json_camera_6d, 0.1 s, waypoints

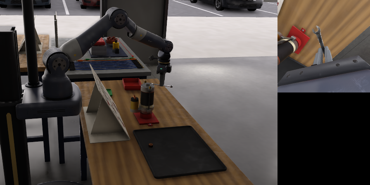R 134 -51 1872, -6 93 37, 33 -33 89, 10. Base. Camera 783, 4 -93 -36
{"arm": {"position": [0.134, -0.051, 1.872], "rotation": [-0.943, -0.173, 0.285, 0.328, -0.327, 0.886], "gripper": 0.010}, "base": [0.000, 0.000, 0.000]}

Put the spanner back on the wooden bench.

{"arm": {"position": [0.141, -0.013, 1.906], "rotation": [-0.997, -0.072, 0.025, 0.050, -0.365, 0.930], "gripper": 0.000}, "base": [0.000, 0.000, 0.001]}
